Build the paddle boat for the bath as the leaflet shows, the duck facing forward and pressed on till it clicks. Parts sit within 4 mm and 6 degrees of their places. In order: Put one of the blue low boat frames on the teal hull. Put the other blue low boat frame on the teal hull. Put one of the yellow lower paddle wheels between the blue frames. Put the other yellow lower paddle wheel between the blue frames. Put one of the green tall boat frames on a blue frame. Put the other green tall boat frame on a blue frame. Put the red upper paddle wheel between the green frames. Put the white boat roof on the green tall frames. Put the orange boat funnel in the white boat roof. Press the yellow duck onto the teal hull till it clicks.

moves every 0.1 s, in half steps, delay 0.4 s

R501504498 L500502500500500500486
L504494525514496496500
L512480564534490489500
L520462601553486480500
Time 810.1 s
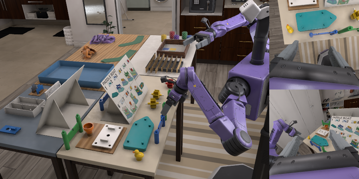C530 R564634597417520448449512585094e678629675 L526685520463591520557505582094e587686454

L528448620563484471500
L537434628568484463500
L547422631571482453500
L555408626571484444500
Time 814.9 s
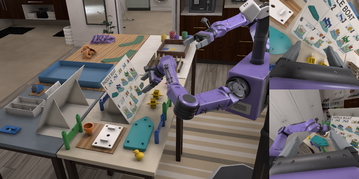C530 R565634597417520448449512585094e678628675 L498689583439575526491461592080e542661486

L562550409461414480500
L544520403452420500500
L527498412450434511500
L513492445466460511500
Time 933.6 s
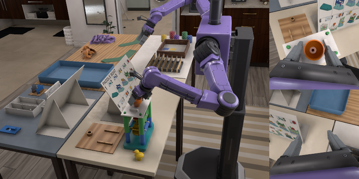C530 R494662698443582492486500599080e600598737 L486681538460581543573500568068e585664492

L490444413482488483500
L473468383475480474500
L460494364470474464500
L458508361467470458500
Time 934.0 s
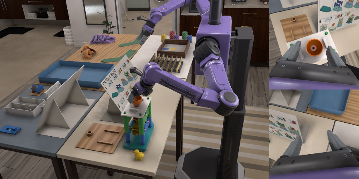C530 R494662698443582492486500599080e600598737 L487673535461582541572500569080e584663492

L463530368467470453500
L469550381466468451500
L479580407467468449500
L490602437468468447500
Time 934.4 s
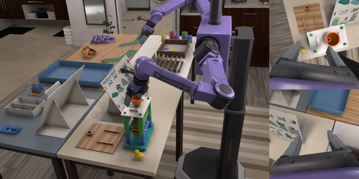C530 R495662698443582492486500599080e600598737 L483668514472593524563499578080e577651487

L503624467471468446500
L511632488475468447500
L518636508480470447500
L524632523482472451500
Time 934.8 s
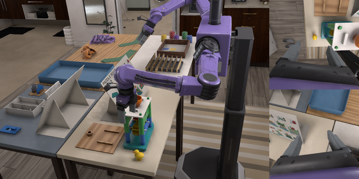C530 R495662698443582492486500599080e600598737 L478678494500600502546498589080e562638486

L526618527486478460500
L526600524492482470500
L522574515497488482500
L515550506499492490500
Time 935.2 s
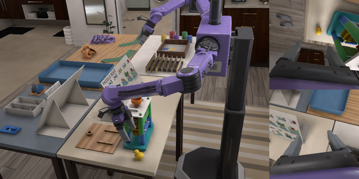C530 R495662698443582492486500599080e600598737 L480701492535593491527499596080e545632492

L509528501
hold
L501504498500500500500
hold
